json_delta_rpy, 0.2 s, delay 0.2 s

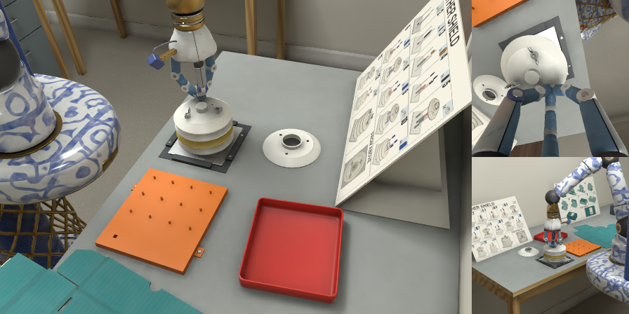R 383 178 105, 1 0 -100, -61 79 0, 0, tips 0 -7 145, 7 8 144, -5 3 145. Base. Camera 729 -473 614, -28 67 -69, 94 34 -6

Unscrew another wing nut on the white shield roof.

{"arm": {"position": {"x": 0.0, "y": -0.3, "z": 0.5}, "rotation": {"roll": -0.1, "pitch": -0.1, "yaw": 24.4}}}
